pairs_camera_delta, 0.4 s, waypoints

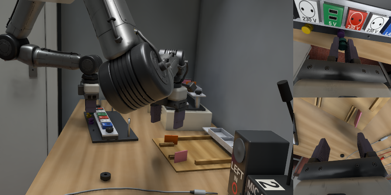R 60 69 832, -5 98 21, 79 17 -59, 69. L -219 44 1102, -5 98 21, 28 22 -93, 19. Camera 362, 6 -98 -21

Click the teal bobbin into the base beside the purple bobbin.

R: position x=+0 y=+0 z=+0 | L: position x=+22 y=+37 z=-69 rotation rx=+0.0 ry=-0.5 rz=-0.1 grip=-19
